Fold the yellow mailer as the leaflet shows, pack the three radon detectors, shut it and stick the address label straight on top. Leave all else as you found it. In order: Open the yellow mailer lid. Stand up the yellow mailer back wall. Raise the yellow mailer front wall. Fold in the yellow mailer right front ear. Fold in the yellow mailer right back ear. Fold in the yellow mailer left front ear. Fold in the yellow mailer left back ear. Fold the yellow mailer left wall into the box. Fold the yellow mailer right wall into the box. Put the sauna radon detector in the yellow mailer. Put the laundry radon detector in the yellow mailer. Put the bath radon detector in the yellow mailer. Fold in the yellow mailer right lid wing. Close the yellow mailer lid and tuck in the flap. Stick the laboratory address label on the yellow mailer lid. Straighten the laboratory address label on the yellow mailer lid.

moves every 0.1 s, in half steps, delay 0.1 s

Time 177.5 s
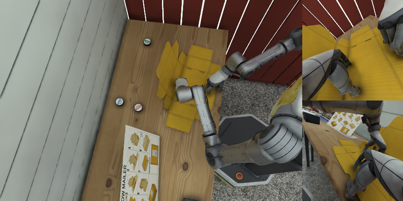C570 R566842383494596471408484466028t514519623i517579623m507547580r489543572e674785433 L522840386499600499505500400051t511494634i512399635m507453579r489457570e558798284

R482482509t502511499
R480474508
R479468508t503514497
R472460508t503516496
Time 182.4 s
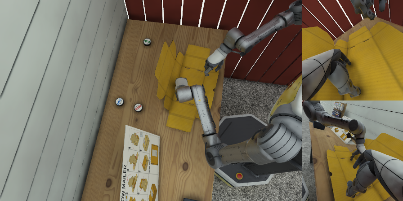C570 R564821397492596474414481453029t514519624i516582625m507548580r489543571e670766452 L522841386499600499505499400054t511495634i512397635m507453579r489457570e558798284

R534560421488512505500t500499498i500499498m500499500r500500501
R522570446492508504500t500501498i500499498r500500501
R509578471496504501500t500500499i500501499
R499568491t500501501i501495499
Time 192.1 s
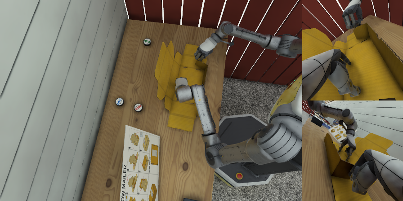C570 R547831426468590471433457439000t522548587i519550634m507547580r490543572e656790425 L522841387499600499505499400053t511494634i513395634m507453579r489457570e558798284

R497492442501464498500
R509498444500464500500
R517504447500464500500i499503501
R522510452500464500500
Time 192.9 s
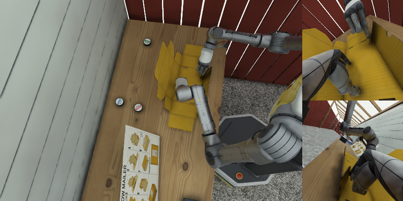C570 R552832407485591461468458415000t522548587i518553635m507547580r490543572e646786427 L522841387499600499505499400053t511494634i513395634m507453579r489457570e558798284

hold
R497488510
R490468526
R487452534i500499500
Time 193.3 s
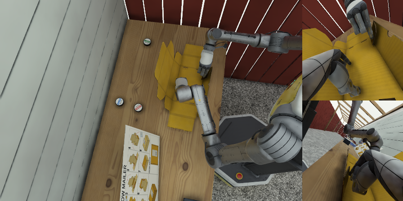C570 R553831407486591460471458414000t522548587i518553635m507547580r490543572e645785429 L522841387499600499505499400053t511494634i513395634m507453579r489457570e558798285

R488444532
R491436529498502499500
R495428530497508497500i500499500
R492448537495520496500
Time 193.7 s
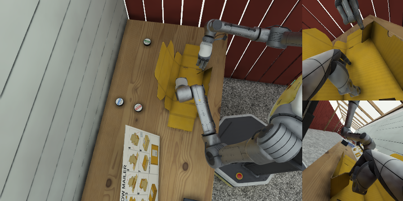C570 R550818414486590460470457415000t522548587i518552635m507547580r490543572e644781434 L522841387499600499505499400053t511494634i513395634m507453579r489457570e558798284

R486482544491530495500
R480506548489536496500
R478512550489536496500
R478514550489538494500
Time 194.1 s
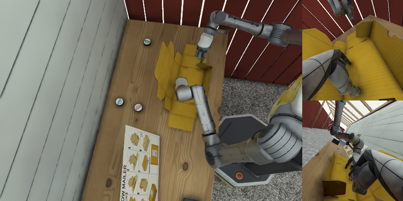C570 R547814423480588457451453426000t522547587i519550634m507547580r490543572e647781435 L522841387499600499505499400053t511494634i513395634m507453579r489457570e558798284

R478512550491538495500
R478512550490538497500
R477514547490536497500
R469516545489536496500
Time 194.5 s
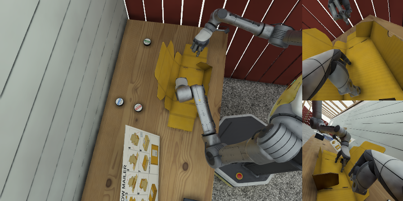C570 R542816434472586457432450446000t522547587i519550634m507547580r490543572e648783433 L522841387499600499505499400053t511494634i513395634m507453579r489457570e558798284

R460516540488538498500
R446518537487538502500
R435520532486536504500
R426520529486536506500
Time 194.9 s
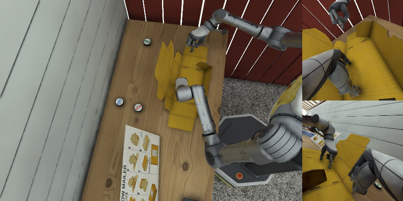C570 R532819442461581457421447470000t522547587i519550634m507547580r490543572e643784430 L522841387499600499505499400053t511494634i513395634m507453579r489457570e558798284

R422524526486536506500
R421528525488534505500
R417536522488530505500
R437554507492520504500
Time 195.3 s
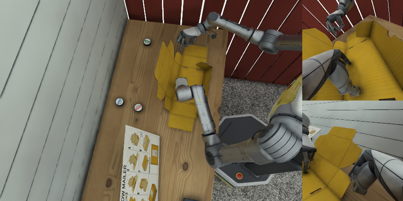C570 R516824448449575459419442495000t522547587i519550634m507547580r490543572e629781426 L522841387499600499505499400053t511494634i513395634m507453579r489457570e558798284

R468574488497510501500
R501574477
R521560475
R535528484
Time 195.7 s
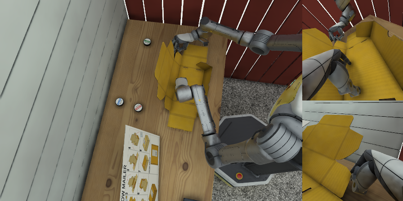C570 R511837446445573460419441502000t522547587i519550634m507547580r490543572e622779423 L522841387499600499505499400053t511494634i513395634m507453579r489457570e558798284

R548496488
R557484487503498499500
R558480483502494501500
R556482476504496499500
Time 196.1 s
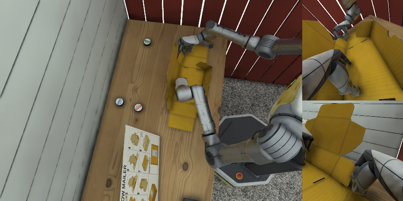C570 R521836444446575461419442501000t522548587i519551634m507547580r490543572e636788420 L522841387499600499505499400053t511494634i513395634m507453579r489457570e558798284

R552486468512500495500
R544486455520502492500
R530484445526504490500
R516484438529508488500
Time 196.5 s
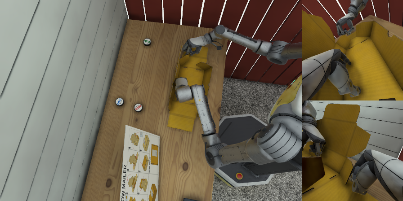C570 R531833437450581469416446495000t522548587i519551634m507547580r490543572e652795413 L522841387499600499504499400053t511494634i513395634m507453579r489457570e558798284

R500482435529510488500e530522453
R485484434528508490500e515514465
R474488437523508495500i500502500e498510472
R463496444515506499500e485504482
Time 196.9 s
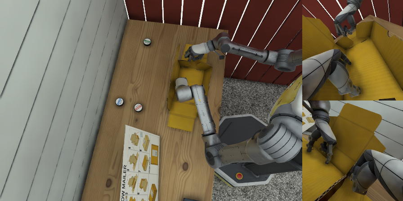C570 R531830425455589489412454490000t522547587i519550634m507547580r490543572e656799405 L522841387499600499504499400053t511494634i513395634m507453579r489457570e558798284

R456502454e475496498
R455510464e470492509
R458514474e470492514
R466514483502500501500e472492510
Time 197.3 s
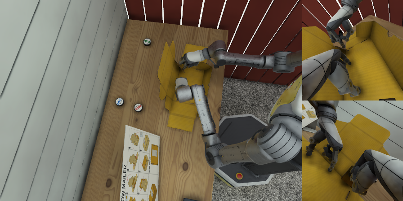C570 R522831416455589494411455490000t522547587i519549634m507547580r490543572e650797405 L522841387499600499504499400053t511494634i513395634m507453579r489457570e558798284

R472514489i499504501
R483510495
hold
Ri499505502
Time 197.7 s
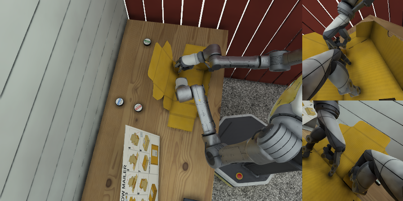C570 R517833414455589495411455490000t522547587i519549634m507547580r490543572e646797405 L522841387499600499505499400053t511494634i513395634m507453579r489457570e558798285

R500502500
Ri499506502
hold
hold
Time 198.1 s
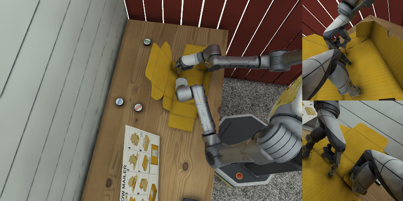C570 R517833414455589495411455490000t522547587i518553635m507547580r490543572e646797405 L522841387499600499505499400053t511494634i513395634m507453579r489457570e558798284

R503496503
R515478513e516498522
R524460522i500500499e527494534
R526448525i500499499
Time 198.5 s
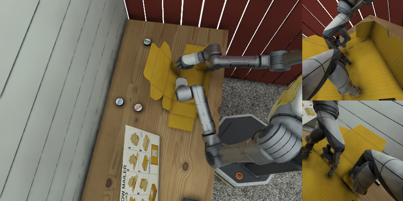C570 R519830416455589495411455490000t522547587i518555635m507547580r490543572e649796409 L522841387499600499505499400053t511494634i513395634m507453579r489457570e558798285

R524440522
R520430521501494498500i500499500
R524428524500488494500i500497500
R536452531502478488500i501496499
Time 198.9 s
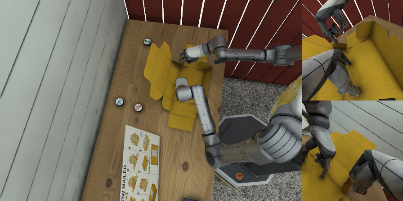C570 R524816421456590494411456487000t522547587i518553635m507547580r490543572e653792419 L522841387499600499505499400053t511494634i513395634m507453579r489457570e558798285

R548478534505470483500i500498499
R554492536506466481500i500501500
R554494534504466482500i500499500
R551496531504468482500
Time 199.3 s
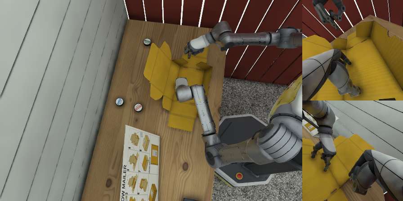C570 R534811428468594490412467468000t522547587i519551634m507547580r490543572e659779440 L522841387499600499505499400053t511494634i513395635m507453579r489457570e558798284

R540496525502474486500i500499500
R523498514501484492500i500501500
hold
hold
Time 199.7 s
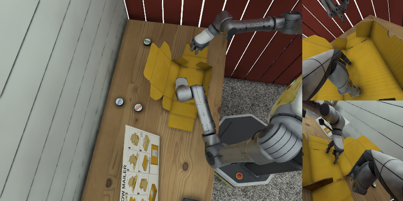C570 R542810432477597488415474454000t522547587i519549634m507547580r490543572e660772447 L522841387499600499505499400053t511494634i513395635m507453579r489457570e558798284

hold
R498502499i500502501
hold
R496500499 L501528490 B499498501
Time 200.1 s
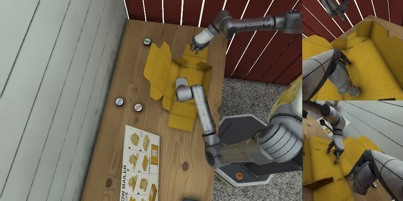C570 R541811432477597487415474454000t522547587i519550634m507547580r490543572e660772448 L522841387499600499505499400053t511494634i513395635m507453579r489457570e558798284

R496500499i499502501
R496500499 L499528489496502499500 B498497502
R494502498 L497528489 B498496502
R492502498500502500500i500501500 L495528488 B498495502
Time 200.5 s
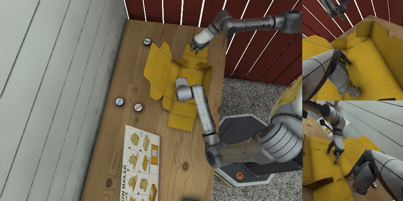C570 R541811431477597487415474453000t522547587i519551634m507547580r490543572e659772448 L522841387499600499505499400053t511494634i513395634m507453579r489457570e558798285

R494500498 L495528488 B498494502
R492500498 L495528490497502497500 B497494503
R490500497i500502501 L493528489 B496493504
R490500499500502500500 L493528489496504499500 B496493504
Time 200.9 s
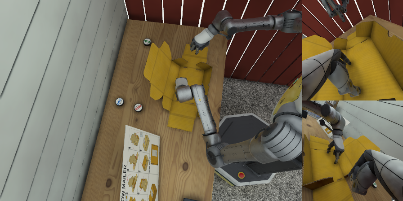C570 R541810431477597487415474453000t522547587i519550634m507547580r490543572e659772449 L522841387499600499505499400053t511494634i513395635m507453579r489457570e560797285

R490500499 L491528489 B496492504
R488502498 L491528489 B496491504
R487502496500502500500 L488528490497502497500 B495490504
R487500496 L488528490497504497500 B495490504
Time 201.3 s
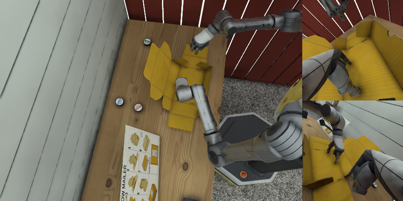C570 R541811432477597487415474454000t522547587i519551634m507547580r490543572e660772450 L522841387499600499505499400054t511494634i513395635m507453579r489457570e561796286

R487500496500502500500 L487528489 B495490505
R486502498502502501500 L487528487 B495489505
R484502497502504501500 L485528489494504498500 B494488506
R484500497 L485528489 B494488506
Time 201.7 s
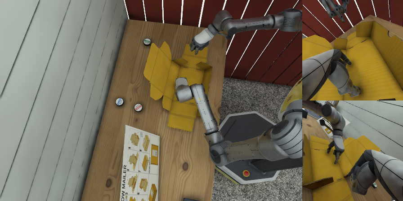C570 R541811432477597488415474454000t522547587i519551634m507547580r490543572e660773451 L522841387499600499504499400054t511494634i513395635m507453579r489457570e563795287

R484500497500502500500 L485528489496504499500 B494487506
R482502496500502500500 L483528488 B494487506
R482502496500502500500 L481528488495504496500 B493486506
R482502496500502500500 L481528488495504496500 B493486506
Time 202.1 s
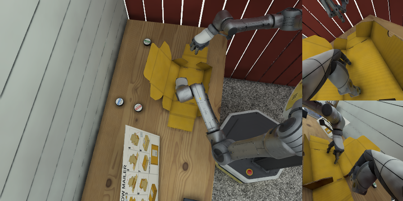C570 R541810432477597487415474454000t522547587i519551634m507547580r490543572e660773453 L522841387499600499505499400054t511494634i513395635m507453579r489457570e566793289

R480502496500504500500 L480528489496504499500 B493486507
R480500496 L482528490496504499500 B493486508
R480500496500504500500 L480528489 B492485507
R480500496 L479528487495504496500 B492484507
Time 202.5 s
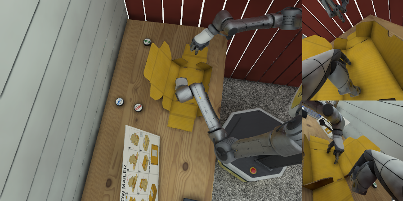C570 R541810432477597487415474454000t522547587i519551634m507547580r490543572e660773455 L522841387499600499505499400054t511494634i513395635m507453579r489457570e569792290

R480502496500502500500 L479528487496506499500 B492484507
R478502495500502500500 L480528489 B492484508
R478502495500504500500 L478528489496504499500 B492484508
R478500495 L478528489495504496500 B492484508
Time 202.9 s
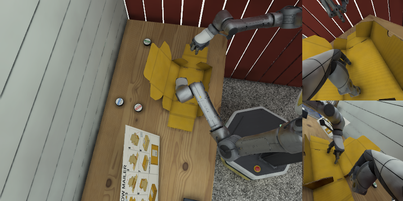C570 R542811431477597487415474454000t522547587i519551634m507547580r490543572e660774456 L522841387499600499505499400053t511494634i513395634m507453579r489457570e573789293

R478500497502504501500 L479528487495504496500 B492484507
R478502497 L478528489497504497500 B492484507
R478502495500504500500 L478528489496504499500 B492484508
R478502495 L478528489496504499500 B492484508
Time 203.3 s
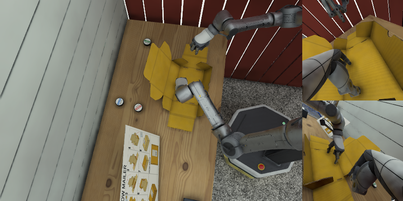C570 R541811432477597487415474454000t522547587i519551634m507547580r490543572e659773458 L522841387499600499505499400053t511494634i513395635m507453579r489457570e576787296

R478500495500504500500 L479528487496504499500 B492483508
R478500495 L479528487497504497500 B492483508
R480500496500504500500 L480528489497504497500 B492484508
R480502496 L480528489497504497500 B492484507
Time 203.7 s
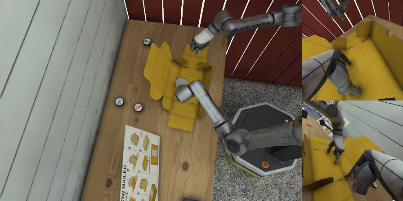C570 R542810431478597487415474454000t522547587i519551634m507547580r490543572e659773459 L522841387499600499505499400053t511494634i513395634m507453579r489457570e580784299

R478502495500504500500 L481528488497504497500 B493484507
R478502497 L481528488496504499500 B493484507
R478502497500502500500 L482528490496504499500 B492485508
R480502496502502501500 L480528489 B492485507
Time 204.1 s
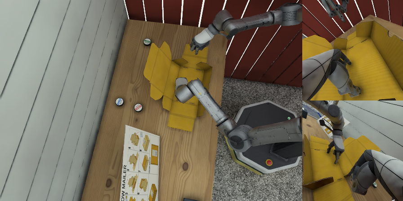C570 R541811432478597487415474454000t522547587i519551634m507547580r490543572e659772460 L522841387499600499505499400054t511494634i513395635m507453579r489457570e583781303

R483500495502504501500 L483528488495504496500 B493485507
R482502496500504500500 L483528488495504496500 B493486507
R480502498 L484528491497504497500 B493486507
R480502496500502500500 L485528489496504499500 B493486506
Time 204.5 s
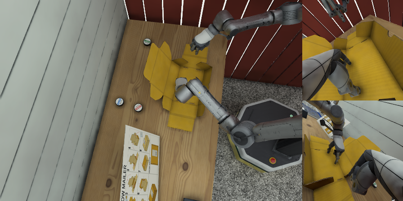C570 R542811432478597487415474454000t522547587i519551634m507547580r490543572e659772461 L522841387499600499505499400054t511494634i513395635m507453579r489457570e586778307

R482500496 L485528487 B494487506
R484502497500504500500 L487528489497504497500 B494488506
R482502496 L487528489 B494488506
R484502497 L487528487496504499500 B494488506
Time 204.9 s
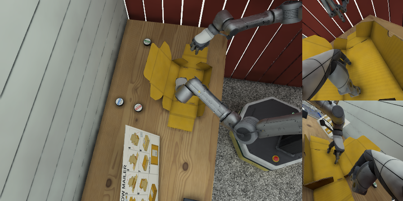C570 R542810431478597487415474454000t522547587i519551634m507547580r490543572e659771462 L522841387499600499505499400054t511494634i513395635m507453579r489457570e588775311

R486500498502502501500 L489528488496504499500 B494488505
R487500496 L489528488 B495489505
R487502496500502500500 L491528489 B495490505
R486504498 L492528491497504497500 B495491505
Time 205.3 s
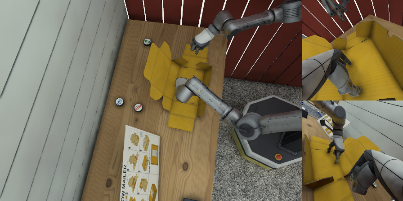C570 R542810432477597487415474453000t522547587i519551634m507547580r490543572e659770463 L522841387499600499505499400053t511494634i513395634m507453579r489457570e591773315

R488502498500502500500 L493528489 B495491504
R490500497 L494528487 B496492504
R490502499500502500500 L495528488 B497493503
R489502496500502500500 L497528489497502497500 B497493503
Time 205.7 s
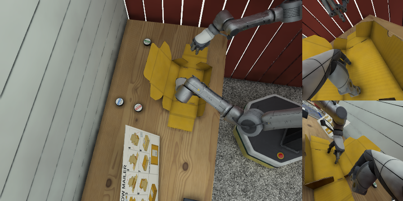C570 R542810432478597487415474453000t522547587i519551634m507547580r490543572e660769463 L522841386499600499505499400053t511494634i513395634m507453579r489457570e592770318

R489500496 L497528489 B497494503
R492500498 L499528491 B497495503
R494502498500502500500 L501528490496502499500 B498495502
R494504498 L501528490 B498496502
